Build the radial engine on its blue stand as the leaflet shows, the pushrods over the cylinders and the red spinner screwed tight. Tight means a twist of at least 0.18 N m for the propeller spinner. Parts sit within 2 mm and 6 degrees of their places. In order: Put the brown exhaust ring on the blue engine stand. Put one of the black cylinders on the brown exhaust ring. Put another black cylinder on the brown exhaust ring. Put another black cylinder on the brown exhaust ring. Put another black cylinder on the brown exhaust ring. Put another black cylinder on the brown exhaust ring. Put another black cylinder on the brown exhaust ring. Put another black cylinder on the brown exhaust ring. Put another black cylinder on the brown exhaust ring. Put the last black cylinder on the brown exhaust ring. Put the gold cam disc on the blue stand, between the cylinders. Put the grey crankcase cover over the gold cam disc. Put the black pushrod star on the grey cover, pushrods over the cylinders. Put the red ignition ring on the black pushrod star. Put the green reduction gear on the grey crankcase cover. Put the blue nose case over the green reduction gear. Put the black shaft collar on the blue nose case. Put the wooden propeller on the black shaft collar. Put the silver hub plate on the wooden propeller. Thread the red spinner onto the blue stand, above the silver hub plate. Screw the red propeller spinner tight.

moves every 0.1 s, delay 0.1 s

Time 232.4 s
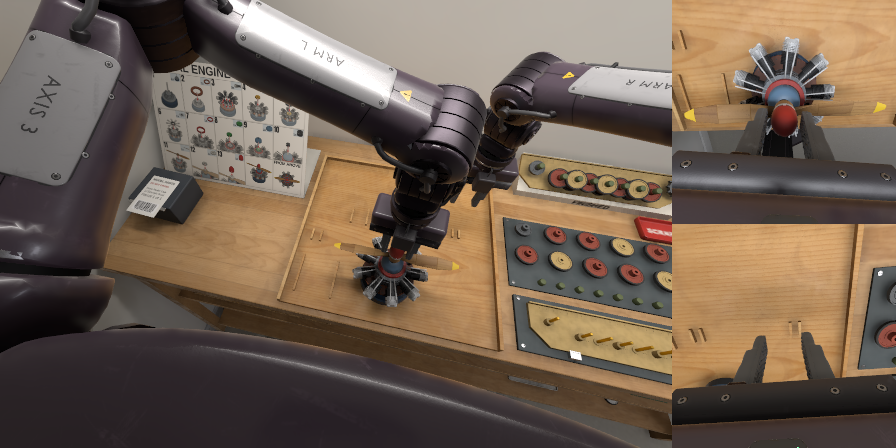C558 R574633348500600500598500478037e597532284 L530622311500600500599500487035e461524318 E513558

L499500499500446500500e500507502
L499500499500447500500e503500499
L499499498500447500500e502498499
L499499498500447500500e501500500
L499499499500447500500e500504501
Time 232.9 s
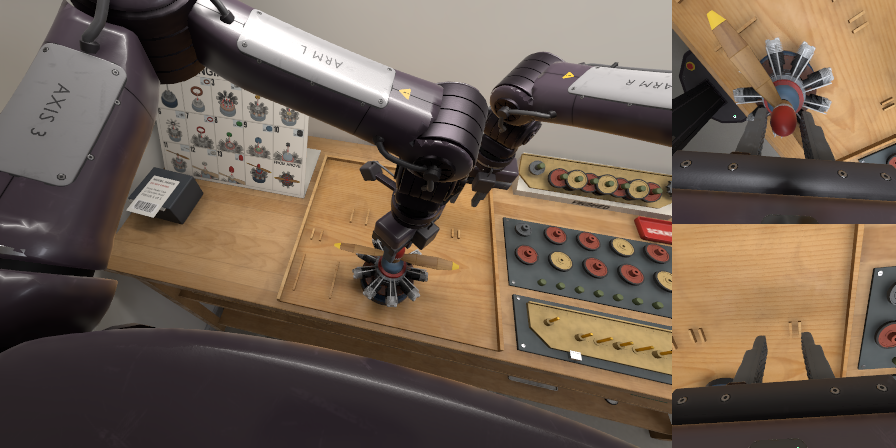C558 R574633348500600500598500478037e597532284 L530621311500600500562500578035e461526319 E513558

L499500499500446500500e501501500
L499500500500447500500e500500500
L499499499500447500500e500499500
L499499499500450500500
L499499499500469500500
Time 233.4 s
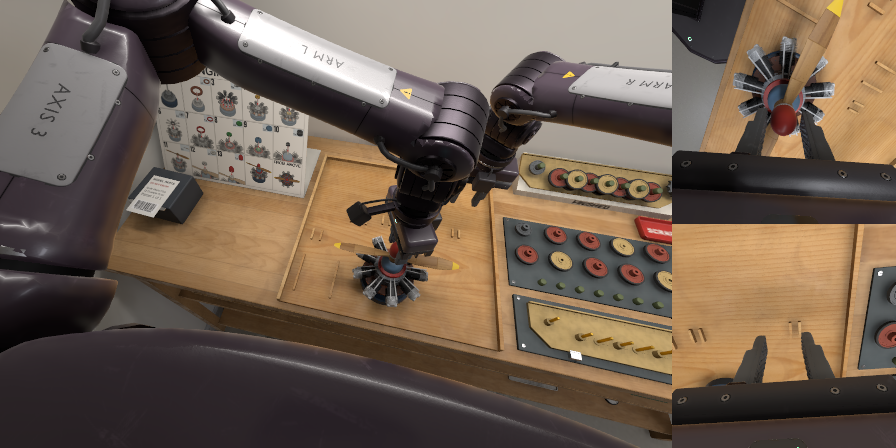C558 R574633348500600500598500478037e597532284 L530621311500600500466500594035e461526319 E513558

Le499502501
hold
hold
L499500499500500500477
hold
hold
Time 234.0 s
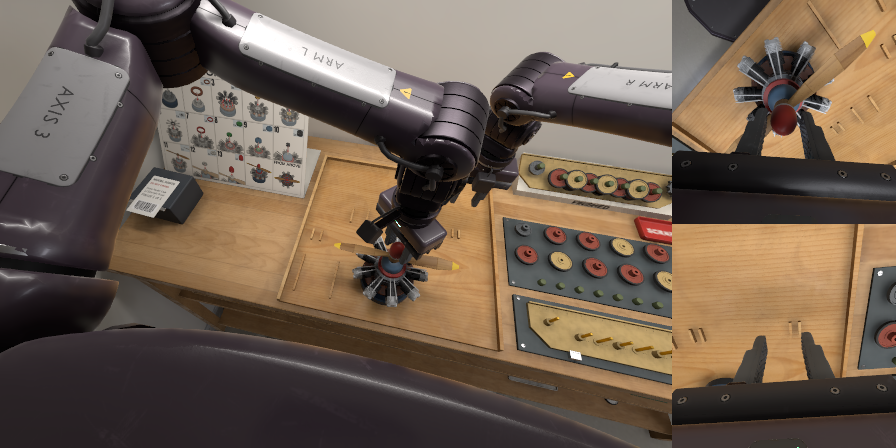C558 R574633348500600500598500478037e597532284 L530622311500600500450500587035e461527319 E513558

hold
hold
hold
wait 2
L499499499500523499500
L499499499500546499500e502488496
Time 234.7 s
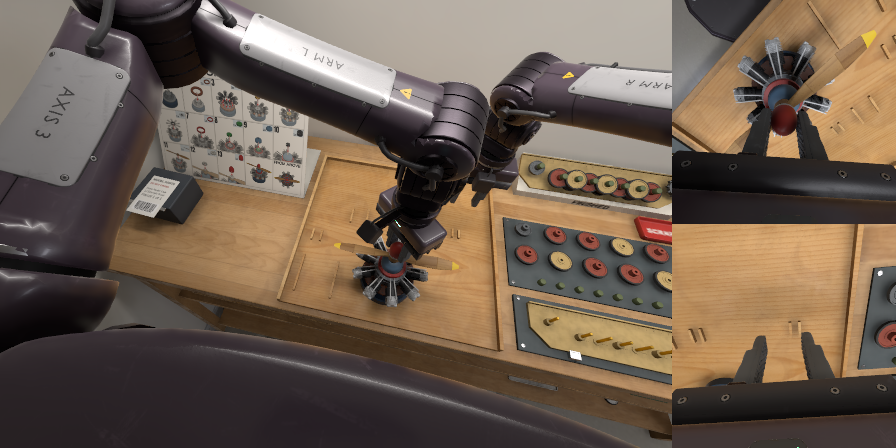C558 R574633348500600500598500478037e597532284 L530622311500600500463500593027e461526319 E513558

L499499499500553500500
L499499499500553500500
L499499499500553500500e504485493
L499499499500553500500
L499499499500553500500
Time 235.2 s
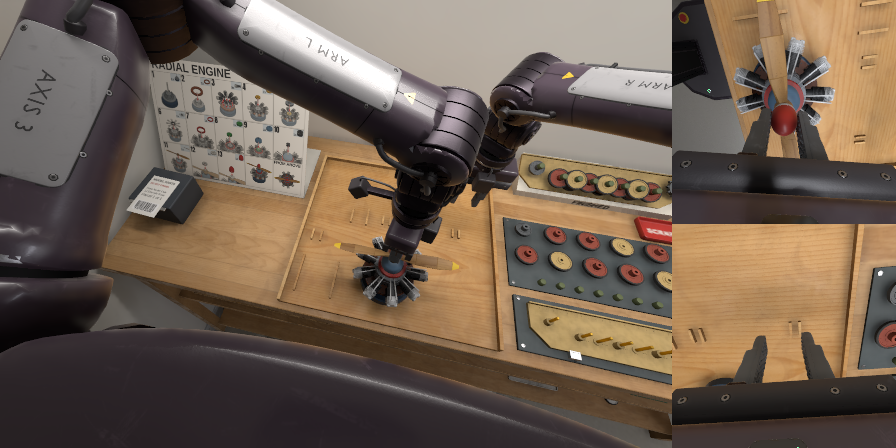C558 R574633348500600500598500478037e597532284 L530622311500600500560500580027e463518315 E513558

L499499500500553500500e505486492
L499499500500553500500
L499499500500553500500
L499499500500554500500e507485490
L499499500500554500500
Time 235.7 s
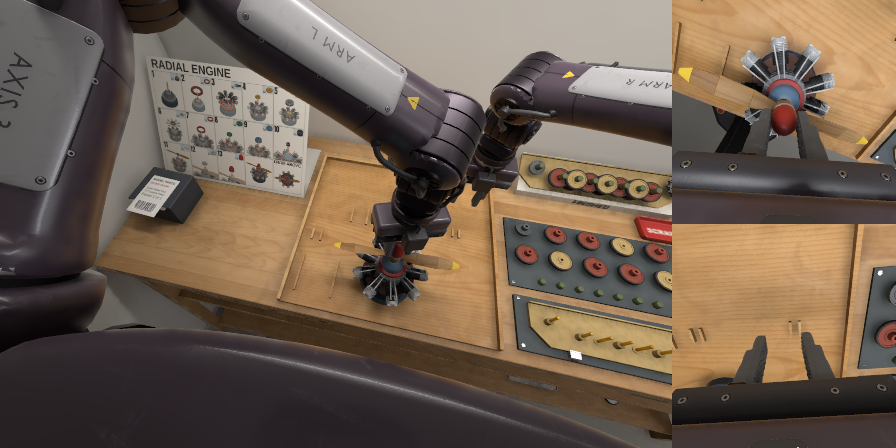C558 R574633348500600500597500478037e597532284 L530622311500600500600500490027e466510310 E513558

L499499500500553500500
L499499500500553500500e509487487
L499499500501553500500
L499499500501553499500
L500499500500553499500
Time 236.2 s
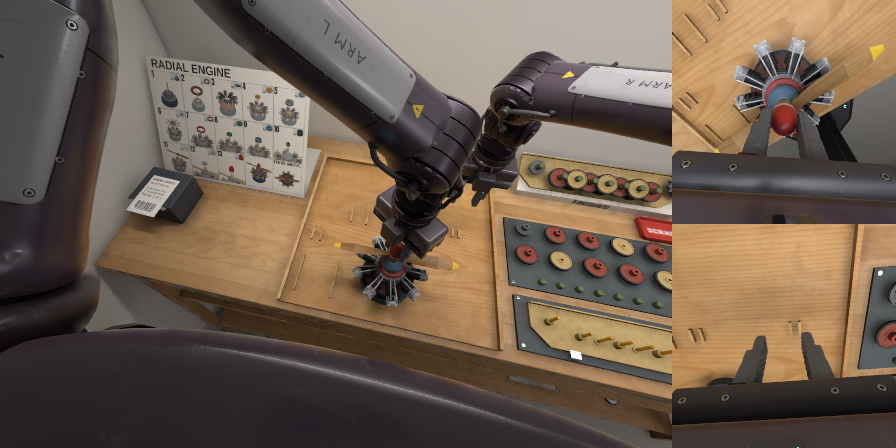C558 R574633348500600500598500478037e597532284 L529621311500600500543500410027e470502304 E513558

L500499499500553500500e506495494
L500499499500554500500e502500500
L500499499500554500500e500503503
L500499499500553500500e501501500
L500499499500553500500e501501500
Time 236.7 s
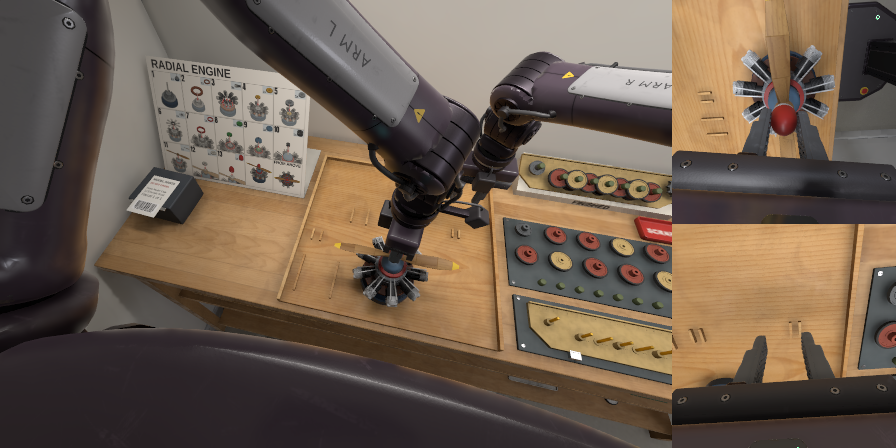C558 R574633348500600500598500478037e597532284 L530622311500600500445500416027e472501302 E513558

L499499499500553500500e500502502
L499499499500553500500e502500500
L499499499500554500500e501500500
L499499499500550500500
L499499499500530500500
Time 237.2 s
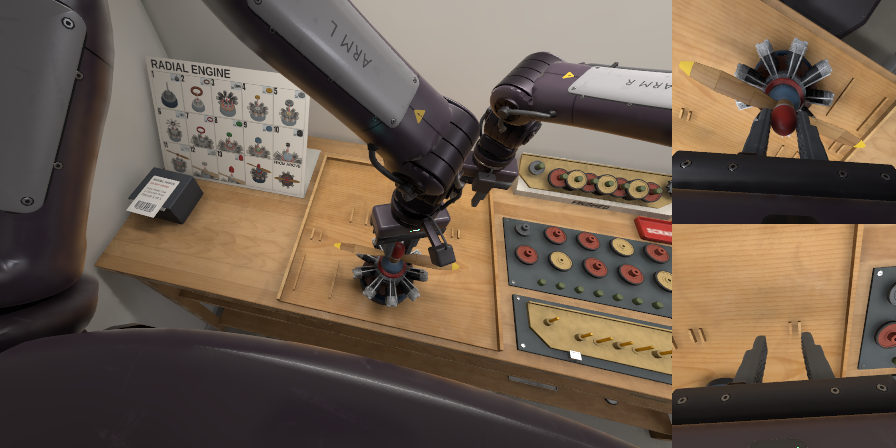C558 R574633348500600500598500478037e597532284 L530622311500600500400500501027e472500301 E513558

L499499499500510500500
L499499499500502500500
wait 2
L499499499500500500510
L499499499500500500509
hold
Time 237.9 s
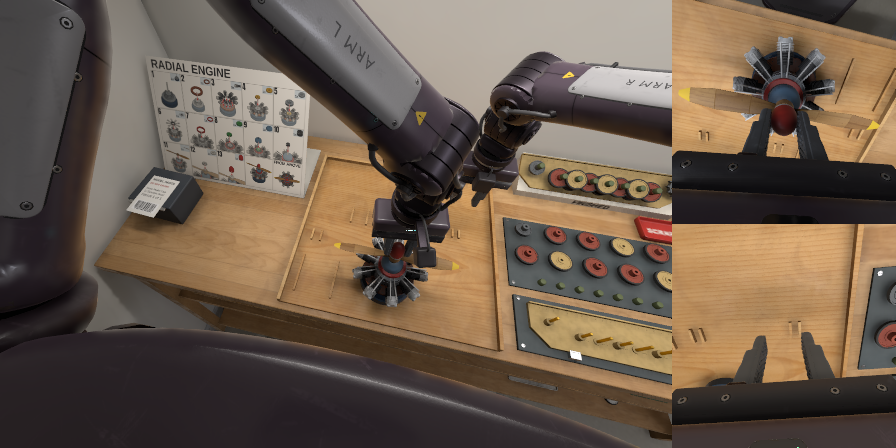C558 R574633348500600500598500478037e597532284 L530622311500600500401500511027e473500300 E513558

hold
L499499499500496500500
L498500499500477500500
L498500499500457499500
L499500499500448499500
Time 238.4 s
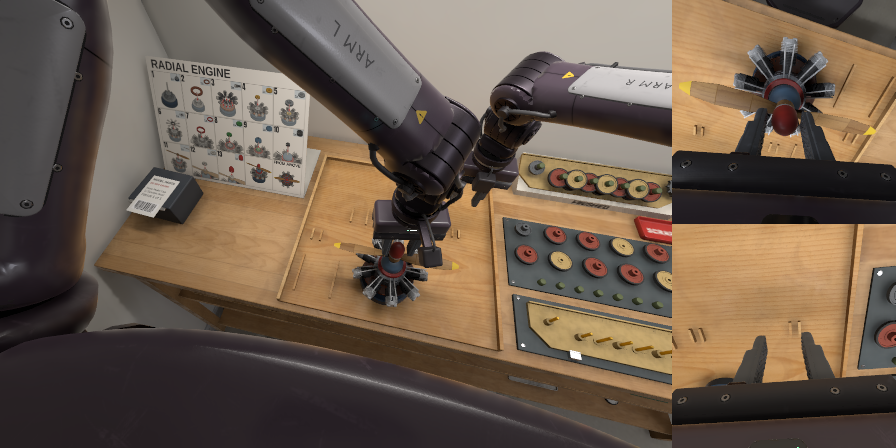C558 R574633348500600500598500478037e597532284 L529622311500600500401500486036e471502303 E513558

L499499499500447500500
L499499499500447500500
L499499499500447500500
L499500499500446500500
L499500499500447500500
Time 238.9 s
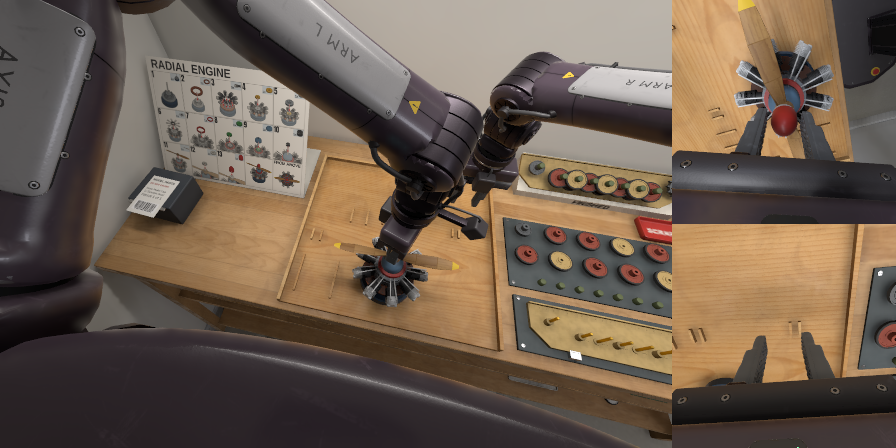C558 R574633348500600500598500478037e597532284 L530622311500600500460500408036e466510311 E513558

L498499499500447500500
L498499499500447500500e495514509
L499500499500447500500
L499500499500447500500
L499499499500447500500
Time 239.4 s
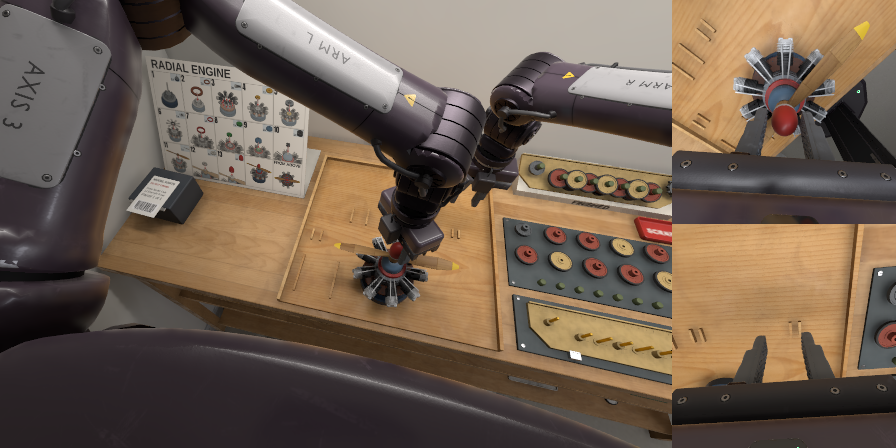C558 R574633348500600500598500478037e597532284 L530622311500600500558500419036e463519316 E513558

L499499499500447500500e497513506
L499500499500447500500
L499500499500446500500
L499499499500447500500
L499499499500447500500e501502500
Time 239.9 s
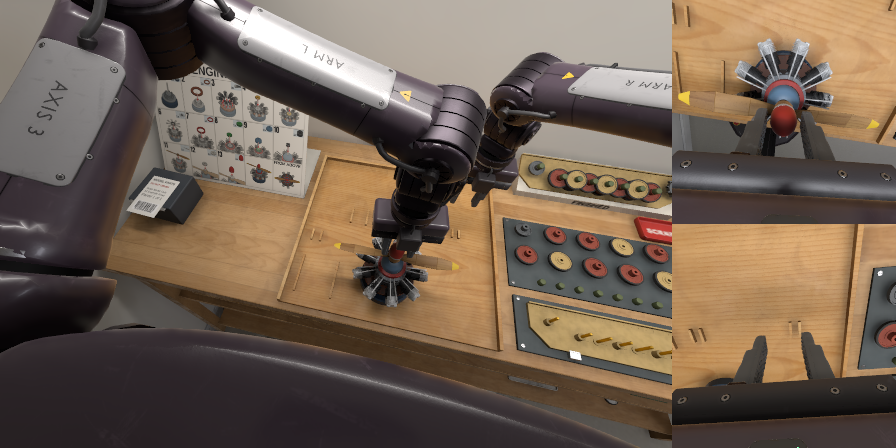C558 R574634348500600500598500478037e597532284 L530622311500600500600500508036e460527319 E513558

L499500499500447500500e502498499
L499499498500447500500e502498499
L499499499500446500500e501501500
L499499499500446500500e501501500
L498500499500447500500e499502501
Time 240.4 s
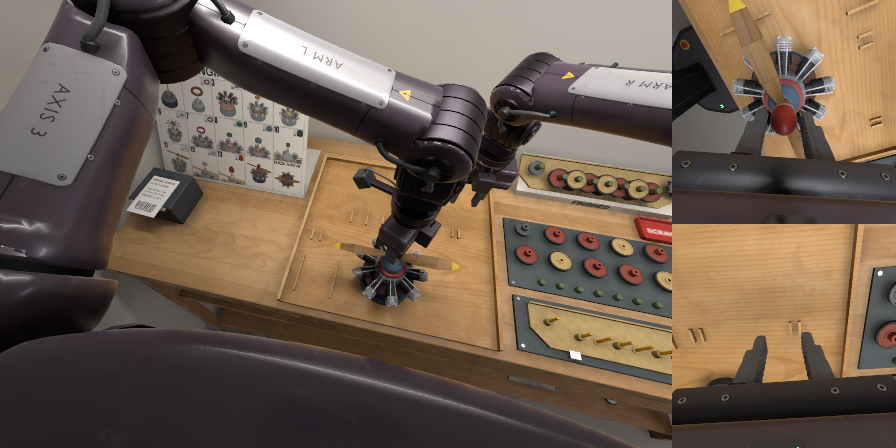C558 R574633348500600500598500478037e597532284 L530622311500600500545500589036e461526319 E513558

L498500499500447500500e501500500
L499499499500447500500e501500500
L499499499500450500500
L499500499500469500500
hold
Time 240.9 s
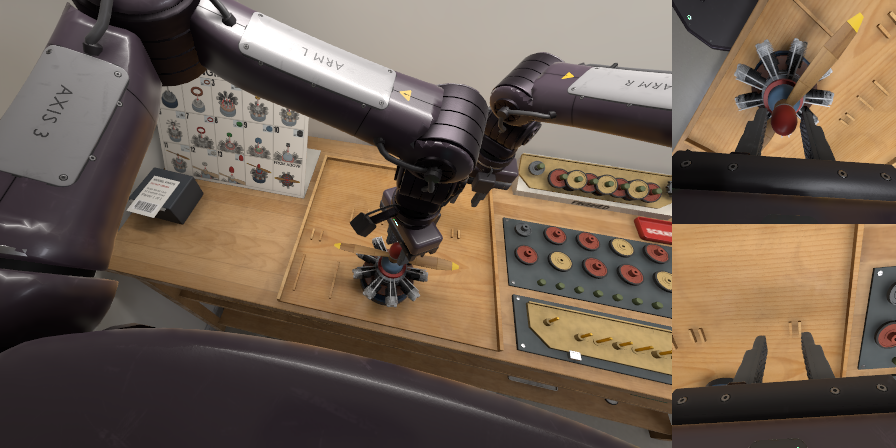C558 R574634348500600500598500478037e597532284 L530622311500600500458500591036e461527319 E513558

hold
hold
L499499499500500500476
hold
hold
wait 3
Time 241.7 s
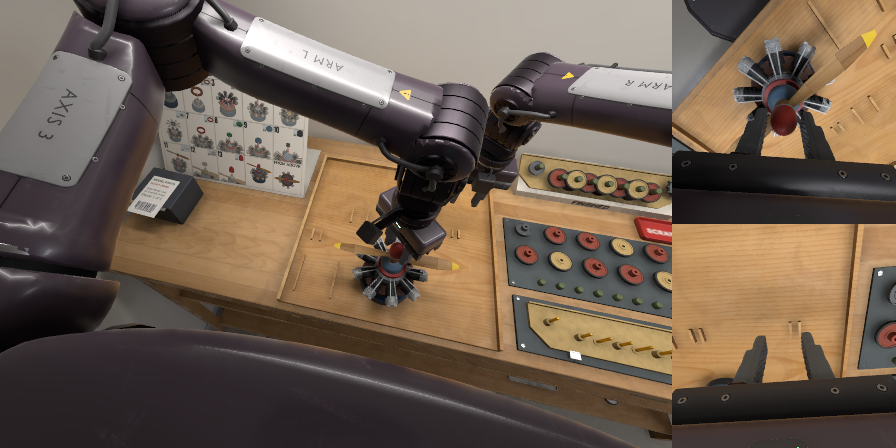C558 R574634348500600500598500478037e597532284 L530622311500600500450500587029e461528319 E513558

hold
hold
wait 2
L499499499500523499500e502493497
L499499499500546500500
L499499499500553500500
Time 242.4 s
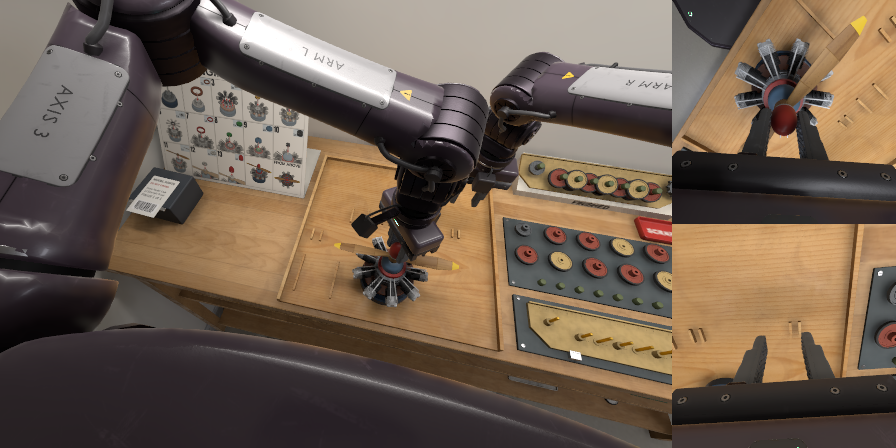C558 R574633348500600500598500478037e597532284 L530622311500600500483500598027e461525318 E513558

L499499499500553500500e503486495
L499499499500553500500
L499499499500553500500e504485493
L499499499500553500500
L499499499500553500500
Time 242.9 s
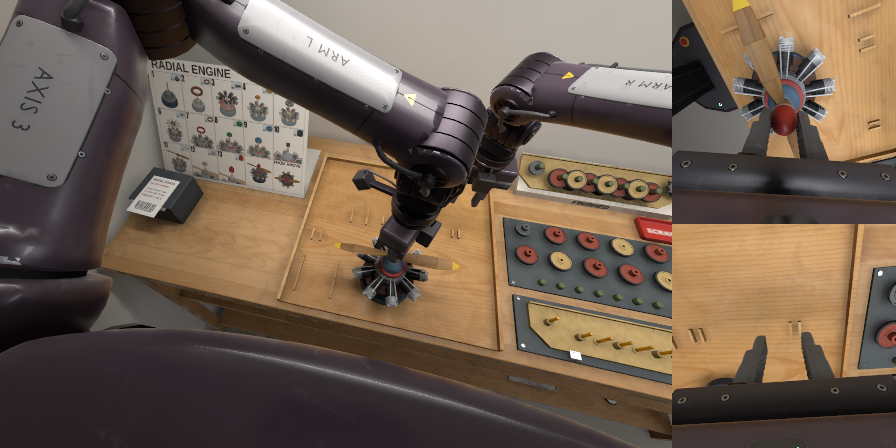C558 R574633348500600500598500478037e597532284 L530622311500600500575500566027e464517315 E513558

L499499500500553500500e506485491
L499499500500553500500
L499499500500553500500
L499499500500554500500e508487490
L499499500500554500500
